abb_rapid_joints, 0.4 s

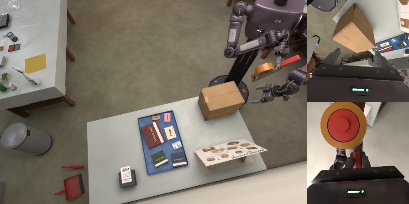R joints 41 -8 -59 120 -52 -111 51, 413 144 503, 87 23 -43, -47 61 -64, 22. L joints 105 27 -108 64 -60 44 45, 619 74 410, -4 -57 -82, 100 -8 0, 110. Torso joints 919. Base. Camera 1377 -202 1492, -36 -28 -89, -43 90 -10
T_ROB_R: MoveAbsJ [40.9,-8.3,-58.9,120.3,-51.8,-110.7,50.6], vmax, fine, tool0;
T_ROB_R: g_MoveTo 21.9;
T_ROB_L: MoveAbsJ [104.8,26.7,-108.0,64.5,-60.2,44.3,45.3], vmax, fine, tool0;
T_ROB_L: g_MoveTo 109.6;
Set_torso [919.4];
Set_base [0.0,0.0,0.0];

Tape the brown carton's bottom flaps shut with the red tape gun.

T_ROB_R: MoveAbsJ [40.7,-8.2,-59.1,120.7,-51.9,-111.2,50.3], vmax, fine, tool0;
T_ROB_R: g_MoveTo 0.0;
T_ROB_L: MoveAbsJ [104.7,26.8,-107.8,64.9,-60.1,43.9,45.6], vmax, fine, tool0;
Set_base [-0.1,0.0,0.0];
